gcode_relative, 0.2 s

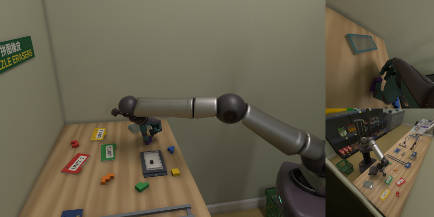R 681 -2 13, -21 -4 -98, -7 -100 5, 12, tips 17 28 106, 18 66 108, 6 43 74, -10 40 66, -22 39 59. Base. Camera 361 713 512, 32 -85 -41, -93 -37 4

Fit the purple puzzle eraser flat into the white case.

G91 G1 X0.0 Y0.0 Z0.0 A0.0 B0.0 C0.0 S4.3
M100 (thumb) 0.1 5.1 -0.3
M100 (index) 0.1 -5.3 0.0
